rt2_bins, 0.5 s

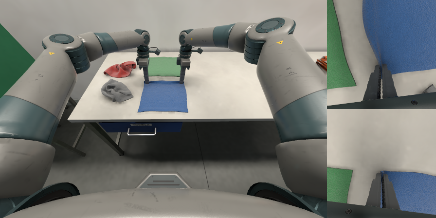R 737 -123 814, -10 0 -99, -99 0 10, 5. L 740 113 814, -10 0 -100, -100 0 10, 5. Base. Head 0 52. Camera 131 0 1291, 61 0 -79, 0 -100 0

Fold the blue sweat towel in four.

0 127 128 128 126 129 128 255 128 127 128 128 127 128 255 128 128 128 128 128
